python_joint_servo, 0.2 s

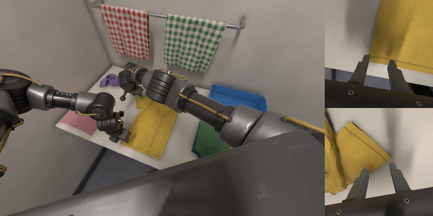R joints 70 -22 -55 6 -47 -54 120, 675 10 51, 28 -17 -95, 55 83 1, 41. L joints 85 15 -119 116 -65 -17 -28, 388 130 45, 0 0 -100, -58 -81 0, 37. Torso joints 776. Base. Head -15 56. Camera 118 -16 680, 54 -15 -83, -26 -97 0
right.servo_j([1.217, -0.386, -0.955, 0.102, -0.821, -0.941, 2.100])
right.gripper.move(0.041)
left.servo_j([1.478, 0.266, -2.069, 2.018, -1.130, -0.302, -0.483])
left.gripper.move(0.037)
torso.move(0.776)
base.move(0.000, 0.000, 0.000)
head.move(-0.260, 0.977)

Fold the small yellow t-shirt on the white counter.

right.servo_j([1.139, -0.372, -0.786, 0.157, -0.579, -1.089, 1.853])
left.servo_j([1.444, 0.266, -2.084, 1.985, -1.108, -0.329, -0.516])
base.move(0.000, 0.000, -0.001)
